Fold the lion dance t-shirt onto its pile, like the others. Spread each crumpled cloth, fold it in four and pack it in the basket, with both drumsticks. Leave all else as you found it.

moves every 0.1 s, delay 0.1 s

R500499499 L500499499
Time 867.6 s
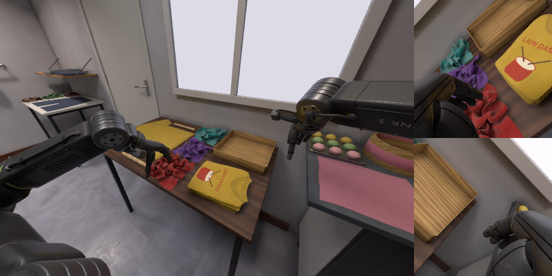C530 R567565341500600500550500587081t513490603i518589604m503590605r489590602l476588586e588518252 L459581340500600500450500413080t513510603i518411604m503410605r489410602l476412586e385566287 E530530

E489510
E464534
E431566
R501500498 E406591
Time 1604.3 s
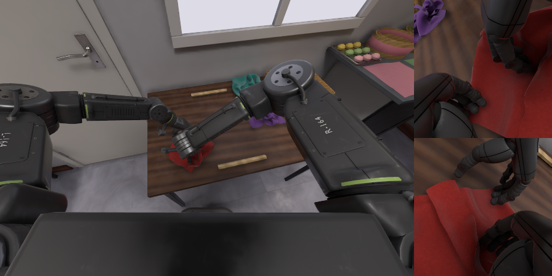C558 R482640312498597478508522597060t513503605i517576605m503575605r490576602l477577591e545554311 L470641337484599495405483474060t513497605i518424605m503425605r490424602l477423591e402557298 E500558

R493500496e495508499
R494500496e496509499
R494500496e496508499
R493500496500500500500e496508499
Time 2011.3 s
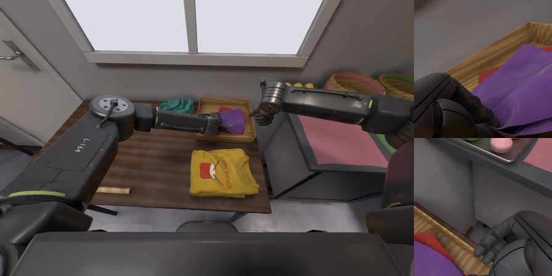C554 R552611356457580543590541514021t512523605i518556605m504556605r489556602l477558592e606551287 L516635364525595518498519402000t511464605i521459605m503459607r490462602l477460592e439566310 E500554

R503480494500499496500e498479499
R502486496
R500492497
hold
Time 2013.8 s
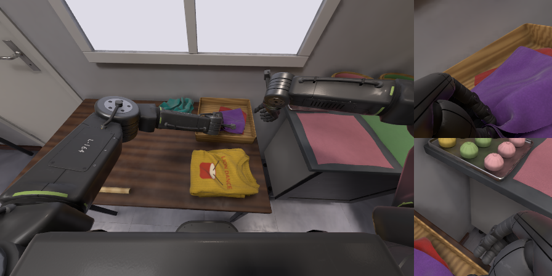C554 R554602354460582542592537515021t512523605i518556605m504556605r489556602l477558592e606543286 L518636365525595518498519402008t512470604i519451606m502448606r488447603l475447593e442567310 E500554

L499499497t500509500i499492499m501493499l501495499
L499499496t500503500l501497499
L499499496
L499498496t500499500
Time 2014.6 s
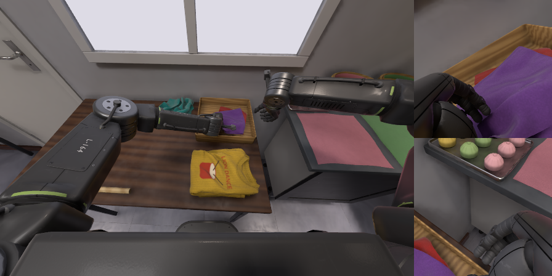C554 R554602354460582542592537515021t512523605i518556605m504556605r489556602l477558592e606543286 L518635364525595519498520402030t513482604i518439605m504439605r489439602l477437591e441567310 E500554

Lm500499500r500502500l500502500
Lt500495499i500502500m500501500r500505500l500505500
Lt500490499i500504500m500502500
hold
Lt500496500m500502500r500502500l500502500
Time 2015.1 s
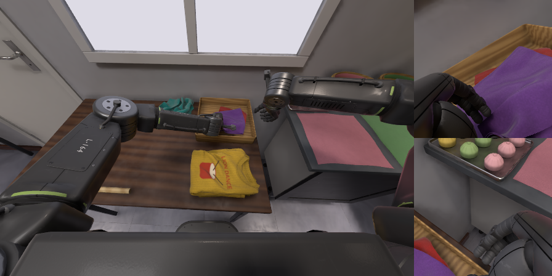C554 R554602354460582542592537515021t512523605i518556605m504556605r489556602l477558592e606543286 L518635364525595518498519402025t513478604i518441605m504440605r489443602l477441592e441567310 E500554

L499494498t500507501i500498500m500499500r500498500l500497500
L499488498t500509501i500497500m500498500r500495500l500495500
L498483497e498487502
L498486498499500500500e499487502
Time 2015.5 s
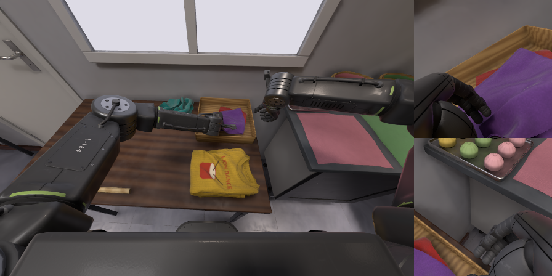C554 R554602354460582542592537515021t512523605i518556605m504556605r489556602l477558592e606543286 L518633363525595519498520402027t513480604i518440605m504440605r489441602l477439592e440566310 E500554

L498491498e499492501
hold
hold
hold
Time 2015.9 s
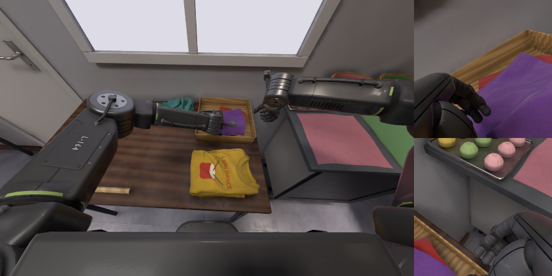C554 R554603354460582542592537515021t512523605i518556605m504556605r489556602l477558592e606543286 L518631363525595518498519402030t513482604i518440605m504440605r489439602l477438592e440564310 E500554

L497492498
L496485498
L493477497500500501500
L490471497501499502500
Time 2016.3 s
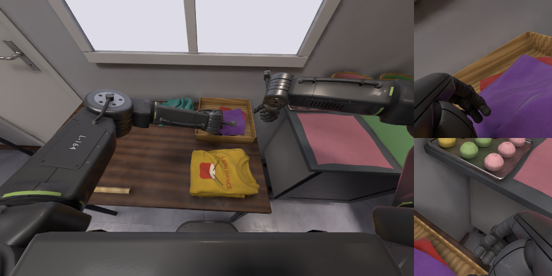C554 R554603354460582542592537515021t512523605i518556605m504556605r489556602l477558592e606543286 L517630363525595518498519402030t513482604i518440605m504440605r489439602l477438592e439563310 E500554

L487468497501499503500e487477500
L484467497500499503500e487474500
L480467498500499503500
L477468499500499504500
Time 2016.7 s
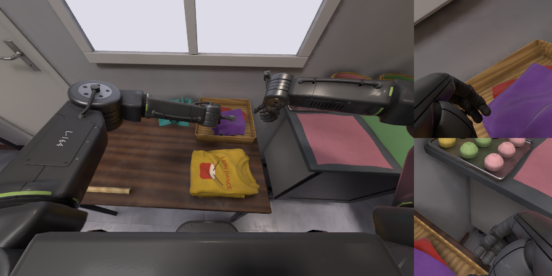C554 R554603354460582542592537515021t512523605i518556605m504556605r489556602l477558592e606543286 L513620362522596519499519402030t513482604i518440605m504440605r489439602l477437592e435557310 E500554

L473469500500499504500
L470471500499500505500
L467474500499500505500
L465476501499499505500e477477492
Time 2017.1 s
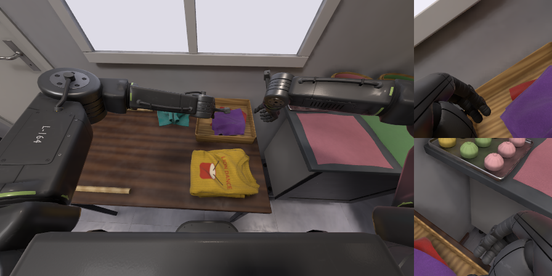C554 R554603354460582542592537515021t512523605i518556605m504556605r489556602l477558592e606543286 L505611363517597519499519402030t513482604i518440605m504440605r489439602l477437592e429550309 E500554

L464479501499499505500e476481491
L465482501499499505500e479481491
L467486501499499505500e479488491
L472489502499499504500e483489492
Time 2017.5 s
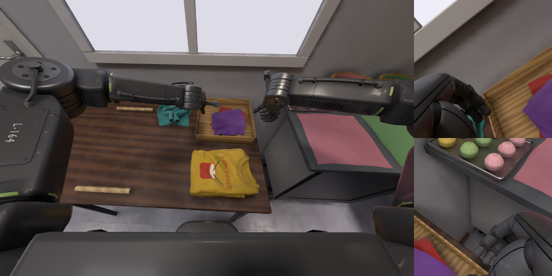C554 R554603354460582542592537515021t512523605i518556605m504556605r489556602l477558592e606543286 L495604363512598518498518402030t513482604i518440605m504440605r489439602l477437592e421543307 E500554

L480493501e490493495
Le494497497
hold
hold
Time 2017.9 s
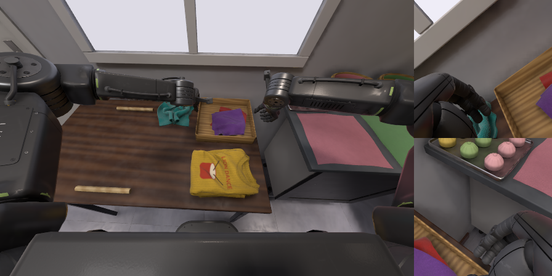C554 R554603354460582542592537515021t512523605i518556605m504556605r489556602l477558592e606543286 L489602364510598517499518402030t513482604i518440605m504440605r489439602l477437592e417540305 E500554

hold
R499498499500497499500t500498500i500503500m500503500r500503500l500503500 L498500499500501501500t500503500i500496500m500497500r500497500l500497500
R498498498499494498500t500492500i500508500m500508500r500508500l500509500e499493500 L496500498t500509500i500491500m500491500r500491500l500493500
R497497498499491497500t500487500i500514500m500513500r500510500l500512500e498489500 L494500498499502501500t500512500i500488500m500488500r500489500l500488500
R496496497499489496500t500486500i500514500m500514500r500511500l501511500 L493500498499503500500t500509500r500491500
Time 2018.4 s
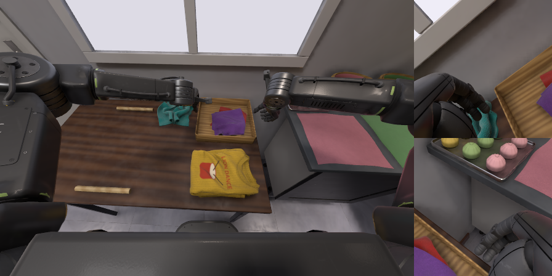C554 R553602354460582540592536518030t512518605i518561605m504561605r489561602l477563592e606542286 L488602364509598517498517402041t513487604i518434605m504434605r489433602l477432592e417540304 E500554

R495496497498487496500m500509500r500510500 L493500498499504500500i500496500
R495496497498486496500 L492501497499504500500
R495496497498484495500l500502500 L492501497499504501500
R495496497499483495500 L491501497499504501500
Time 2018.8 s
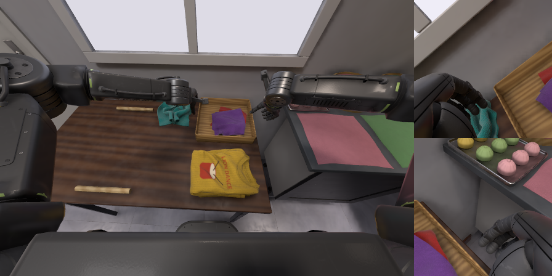C554 R552601353459585533590532530053t512507605i518572605m504572605r489573603l478572592e606540286 L486603363509598516494516401054t513494604i518428605m504427605r489427602l477425592e414540303 E500554

R494496497499482494500l499502500e498493500 L490501497499504501500
R493496497499481494500e497494501 L490501496499505501500
R492496498499480493500 L489501496499505501500
R492496498499480493500 L489501496499505501500
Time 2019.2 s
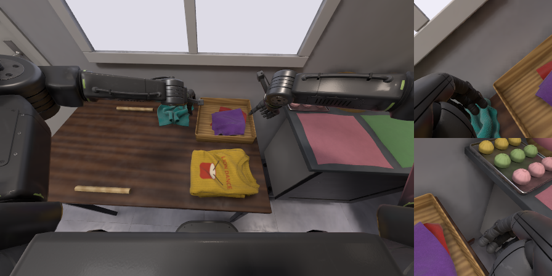C554 R550601352458588524585528546054t512506605i518572605m504572605r489573603l477575592e606538285 L483603363509599514489515402054t513494604i518428605m504427605r489427602l477425592e412540302 E500554

R492496498499479493500 L489501496499505501500
R492497499499479493500 L489501497499506501500
R492498499499478493500 L488501497499506501500
R492499500500478492500 L488502496498506501500
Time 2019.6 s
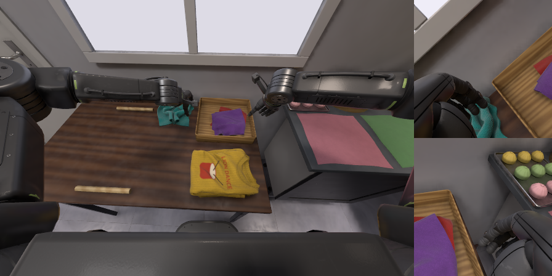C554 R548600352461591514574522563054t512506605i518572605m504572605r489573603l476575592e606537285 L480604362508599513484514402054t513494604i518428605m504427605r489427602l477425592e408540300 E500554

R492499500500477492500 L487502496498506502500
R491499500501477492500 L488502496498506502500
R491499500501477492500 L488501496499506502500
R491500500501477492500 L488501496499506501500
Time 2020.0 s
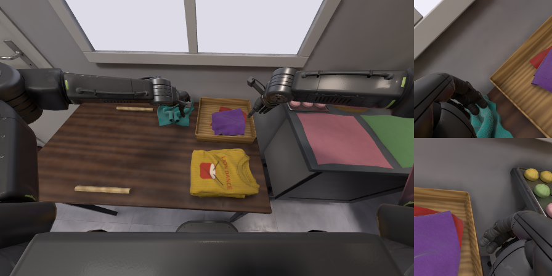C554 R546600352467594505559517579054t512506605i518572605m504572605r489573603l476575592e606537286 L476605361507599510477512403054t513494604i518428605m504427605r489427602l477425592e405540298 E500554

R491500500502478492500 L488501496499506501500
R490501500502478492500 L488501496499506501500
R490501500503478492500 L488501496499506501500e493496494
R490502500503478493500 L488502496499506502500
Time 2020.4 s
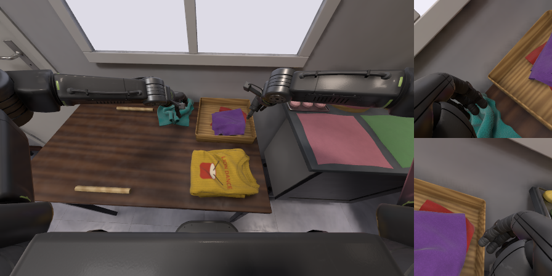C554 R543600352474597499540511591054t512506605i518572605m504572605r489573603l476575592e605537286 L473605360507599509471511405054t513494604i518428605m504427605r489427602l477425592e402540296 E500554

R491502500503478493500 L488502496499506502500
R491502500503478493500 L488501496499506502500
R492502501503479493500 L489501496499506502500
R492502501504480493500 L489501496499505501500
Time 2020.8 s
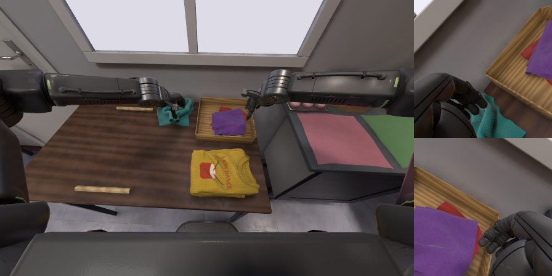C554 R541601352482598497518506598054t512506605i518572605m504572605r489573603l476575592e604537287 L469606359505600508465509407054t513494604i518428605m504427605r489427602l477425592e400539294 E500554

R492503501504481494500 L489501496499505501500
R492503501504481494500e497500503 L490501496499505501500
R492503501504482495500e496498503 L490501497499505501500
R492503501504483495500 L490501497499505501500
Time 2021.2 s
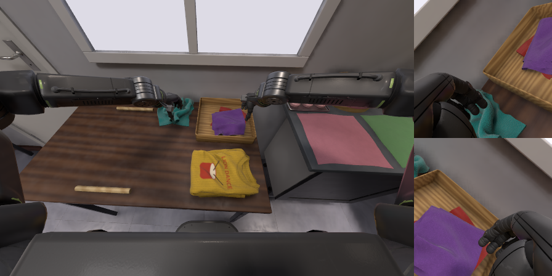C554 R539602353489599498501502600054t512506605i518572605m504572605r489573603l476575592e604537288 L467606358505600506460508409054t513494604i518428605m504427605r489427602l477425592e397538292 E500554

R493503501505484495500 L491501497499504501500
R493504500504485496500 L492501497499504502500
R494504500504486496500 L493501497499504502500
R494503501504487497500 L493501497
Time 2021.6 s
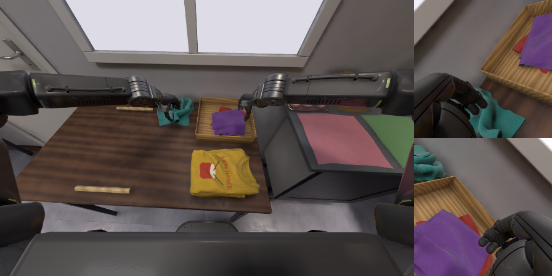C554 R537603354495600501481498598054t512506605i518572605m504572605r489573603l476575592e603537289 L463607358503600505455506411054t513494604i518428605m504427605r489427602l477425592e396538291 E500554

R495503501504489497500 L494500497500503501500
R496502501503490497500 L494500497500503501500
R497502500
R499501500501496499500
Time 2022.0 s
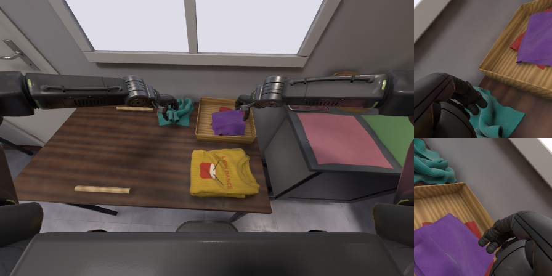C554 R535604354498600504470495595054t512506605i518572605m504572605r489573603l476575592e602537289 L461607357502600505452505412054t513494604i518428605m504427605r489427602l477425592e395538290 E500554

R500500499
hold
hold
hold
hold
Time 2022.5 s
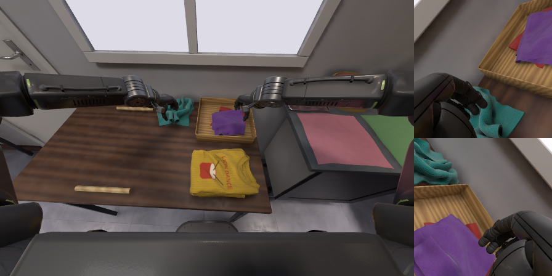C554 R535605355499600505467495594054t512506605i518572605m504572605r489573603l476575592e602537289 L461607357502600505452505413054t513494604i518428605m504427605r489427602l477425592e394537289 E500554

hold
L501500499
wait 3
B500501500
B499508500
B498520499
B497535499
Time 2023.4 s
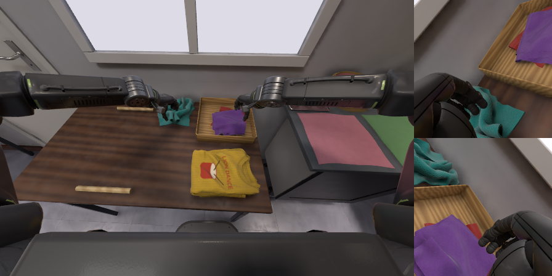C554 R535605354498600505467495594054t512506605i518572605m504572605r489573603l476575592e602537289 L461607357501600504452505413054t513494604i518428605m504427605r489427602l477425592e394538289 E500554

L495500499500500499500 B496547498
L495500499 B495557498
B494561498
B494561498
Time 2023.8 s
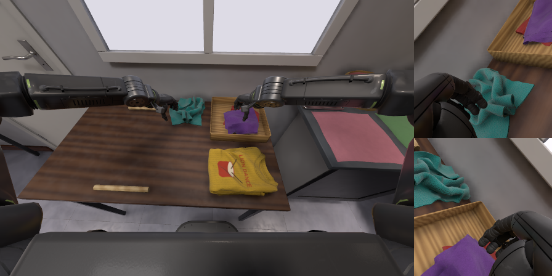C554 R535605354498600505467495594054t512506605i518572605m504572605r489573603l476575592e605537290 L461607357502600504452505413054t513494604i518428605m504427605r489427602l477425592e397538289 E500554

B495556498
B496548498
B497537499
B498523500
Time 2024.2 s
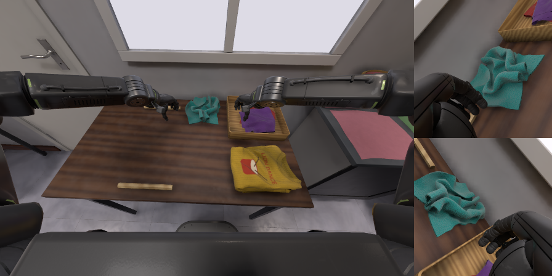C554 R536604355499600505467495594054t512506605i518572605m504572605r489573603l476575592e606537289 L462607357502600504452505413054t513494604i518428605m504427605r489427602l477425592e398538290 E500554

hold
hold
hold
hold
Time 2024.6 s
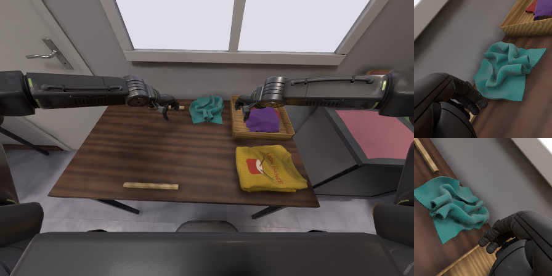C554 R536605355498600505467495594054t512506605i518572605m504572605r489573603l476575592e603537289 L462607357502600504452505413054t513494604i518428605m504427605r489427602l477425592e395537290 E500554

hold
hold
hold
hold
